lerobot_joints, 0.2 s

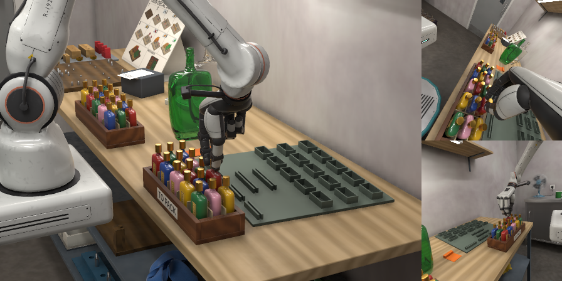R joints 23 13 126 26 69 -149, 455 -18 147, 0 3 -100, 22 97 3, 5, tips 22 54 177, 33 82 178, 8 79 178, -14 61 80, -31 59 72. Torso joints 538. Base. Camera -211 -1328 742, 42 84 -35, 89 -45 0
{"j1.pos": 22.6, "j2.pos": 12.5, "j3.pos": 125.9, "j4.pos": 26.5, "j5.pos": 69.4, "j6.pos": -149.1, "grip.pos": 4, "thumb_x.pos": 21.7, "thumb_y.pos": 53.7, "thumb_z.pos": 176.7, "index_x.pos": 33.3, "index_y.pos": 81.5, "index_z.pos": 178.2, "middle_x.pos": 8.4, "middle_y.pos": 79.3, "middle_z.pos": 177.7, "ring_x.pos": -14.5, "ring_y.pos": 60.6, "ring_z.pos": 79.8, "little_x.pos": -31.1, "little_y.pos": 59.4, "little_z.pos": 72.5, "t1.pos": 538.3, "forward.pos": 0.0, "left.pos": 0.0, "turn_left.pos": 0.0}

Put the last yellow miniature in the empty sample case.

{"j1.pos": 22.6, "j2.pos": 14.0, "j3.pos": 126.5, "j4.pos": 28.1, "j5.pos": 67.5, "j6.pos": -150.5, "grip.pos": 0, "thumb_x.pos": 21.8, "thumb_y.pos": 63.7, "thumb_z.pos": 173.6, "index_x.pos": 32.3, "index_y.pos": 76.5, "index_z.pos": 176.7, "middle_x.pos": 8.6, "middle_y.pos": 74.1, "middle_z.pos": 175.6, "ring_x.pos": -14.7, "ring_y.pos": 60.5, "ring_z.pos": 79.9, "little_x.pos": -30.5, "little_y.pos": 59.3, "little_z.pos": 72.4, "t1.pos": 538.4, "forward.pos": 0.1, "left.pos": 0.1, "turn_left.pos": 0.0}
